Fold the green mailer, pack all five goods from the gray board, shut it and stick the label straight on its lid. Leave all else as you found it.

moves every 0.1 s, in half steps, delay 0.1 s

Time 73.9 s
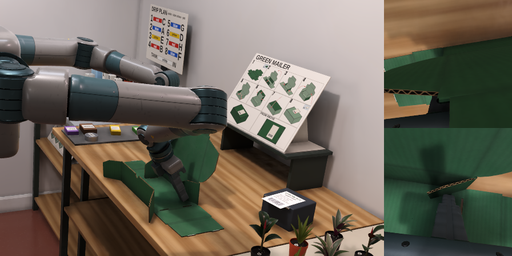C517 R519676635543586526552500414000e522579549 L492661676497600499550500413000e418584713

hold
hold
R504502505
hold
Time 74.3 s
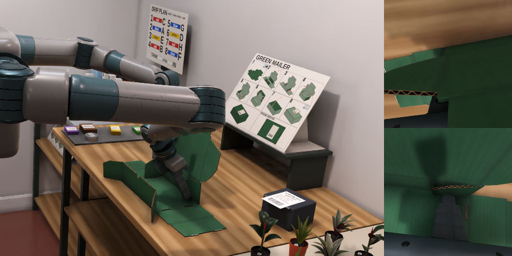C517 R521676638543586526552500414000e521579551 L492661676497600499550500413000e418584713

hold
hold
R490494480
R482484457
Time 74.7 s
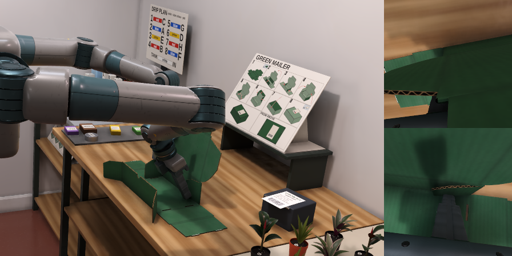C517 R521676638543586526552500414000e521579551 L492661676497600499550500413000e418584713

R483462434
R495442426501500502500e519450429
R507432437506500506500e517446415 Le503520495
R512432452514500510500e517452402 L496540501
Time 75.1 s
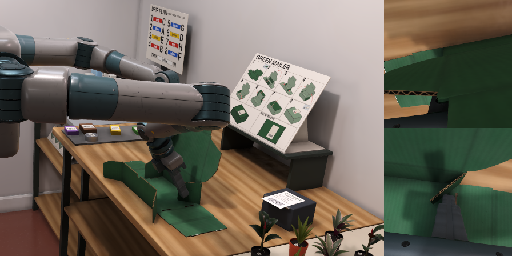C517 R519669629543586527552501415000e523576544 L492661676497600499550500413000e418584713

R516436465521500514500 L499522503
R512440471522500516500 L499504503
R482456462507500521500 L499500503
R443470447489498525500
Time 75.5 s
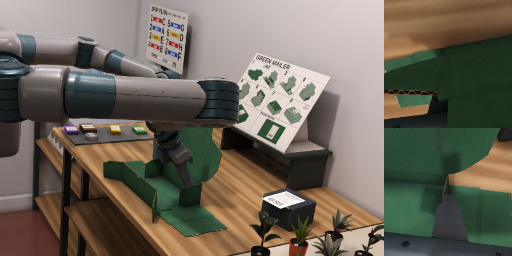C517 R521660623537586535551513415000e526569529 L493660676497600498550500413000e418583713

R410480436475498527500
R394486431467496527500e496452514 L493506498
R389488428465496528500e495454523 L493524498
R390492426463496529500 L493542498
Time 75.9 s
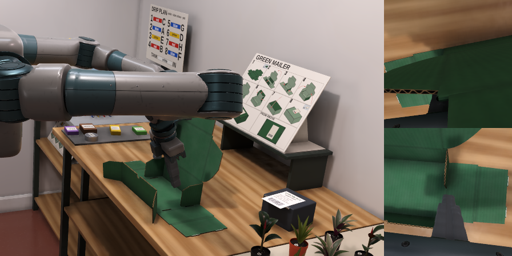C517 R509656613524594526551510415000e526563524 L493660676496600498550500413000e418583713

R395500428463496529500 L493546498
R404510436465496528500
R434514456475498521500 L498544501
hold
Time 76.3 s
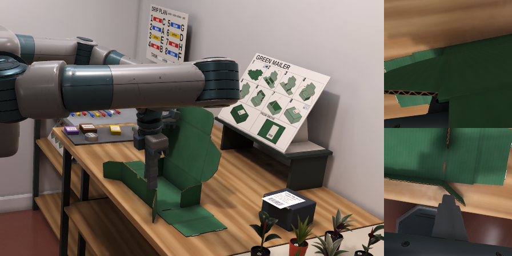C517 R492656602510599508552502414000e525558528 L492661676497600499550500413000e418584713

hold
hold
hold
hold
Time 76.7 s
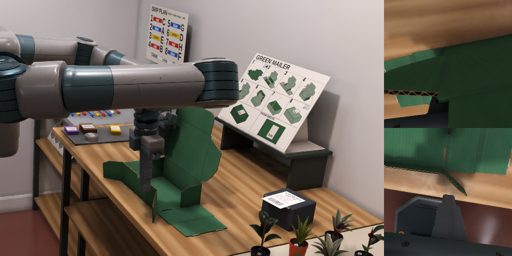C517 R489657600506600504552500415000e525559529 L492661676497600498550500413000e418584713

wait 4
R506538500
R509574501e504546511
R511608501498498501500
R516612499
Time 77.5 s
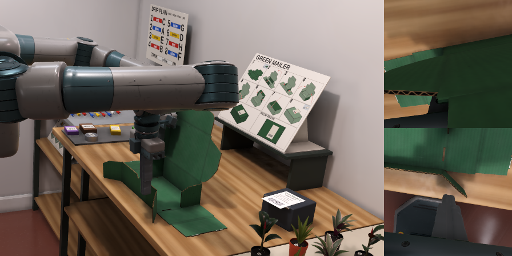C517 R490661600506600504552500414000e525562530 L492661676497600498550500413000e418584713

R538584494
R562550489
R578520496
R582506506501500497500
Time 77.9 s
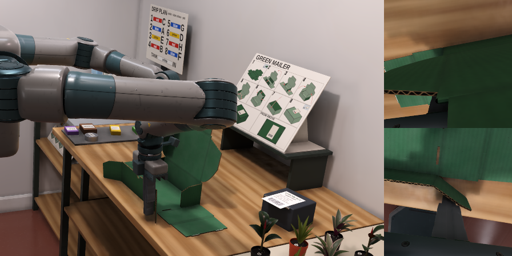C517 R494675599506600503553500415000e525571530 L492661676497600498550500413000e418584713

R574502523503500497500
R566500536e499492511
R552500553
R540500567500500500500
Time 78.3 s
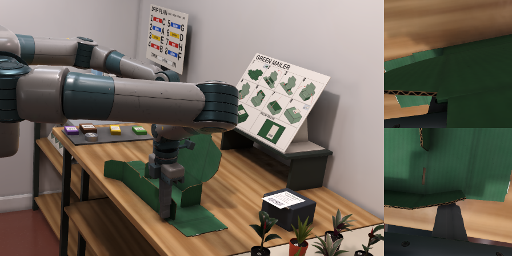C517 R506676601507600504553500415000e526571527 L492661676497600499550500414000e418584713

R520500577497500505500
R504502585493498511500
R485504585489498518500
R470502572484498524500
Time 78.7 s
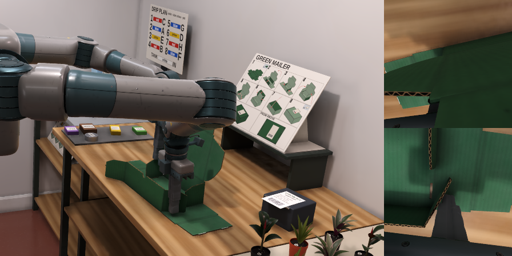C517 R511676611505600503553500415000e525571535 L493661676497600500550501414000e418583713

R454498565484500528500
R437496566484502530500
R426496557486502523500
R424496539
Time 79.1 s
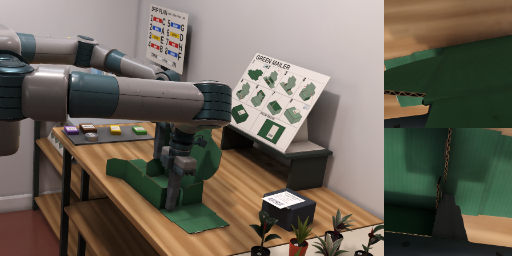C517 R506676618491600496554501416000e523575545 L493661678497600502551503414000e418583713

R446500507
R467494496
hold
hold
